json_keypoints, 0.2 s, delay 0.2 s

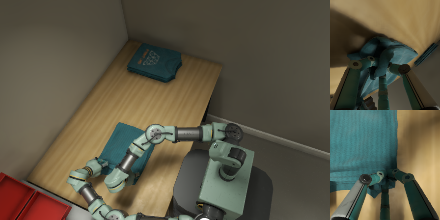R 470 71 43, -1 -47 -88, -85 46 -23, 4, tips 0 -3 147, 8 8 147, -13 8 141. L 654 67 43, -1 -67 -74, 86 -39 34, 1, tips 0 0 144, 15 -7 141, -2 -9 146. Base. Camera 133 364 1297, 22 -50 -84, -93 -36 -3
{"right": {"points": [471.3, 127.3, 149.2, 479.9, 65.7, 45.9, 459.6, 76.8, 40.4], "thumb": [0.0, -3.1, 146.8], "index": [7.9, 8.3, 147.2], "middle": [-12.9, 7.8, 140.7]}, "left": {"points": [655.8, 147.5, 132.4, 663.4, 63.0, 46.9, 645.1, 71.3, 39.7], "thumb": [0.0, 0.1, 144.5], "index": [14.8, -6.9, 140.7], "middle": [-2.2, -9.3, 146.5]}, "base": [0.0, 0.0, 0.000]}

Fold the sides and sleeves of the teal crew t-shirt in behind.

{"right": {"points": [471.4, 127.1, 149.5, 492.0, 59.1, 49.3, 447.4, 83.4, 37.2], "thumb": [0.0, -25.4, 146.4], "index": [21.5, 12.5, 146.6], "middle": [-20.8, 12.5, 147.7]}, "left": {"points": [655.8, 147.6, 132.5, 676.3, 57.1, 52.2, 632.4, 77.1, 34.9], "thumb": [0.0, 24.5, 146.1], "index": [20.5, -12.4, 147.1], "middle": [-22.2, -13.5, 146.4]}, "base": [-0.1, 0.2, 0.001]}
